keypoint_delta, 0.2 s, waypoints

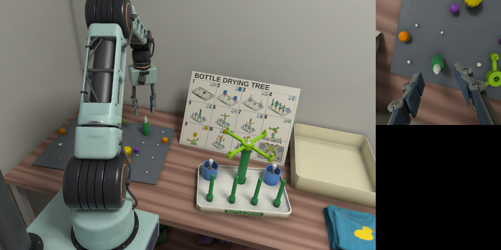R -141 614 986, 1 100 0, -93 1 -36, 52. Base. Camera 747, 3 57 82, 100 -5 0

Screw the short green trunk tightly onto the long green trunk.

R501499501499501497499500498 B500500500
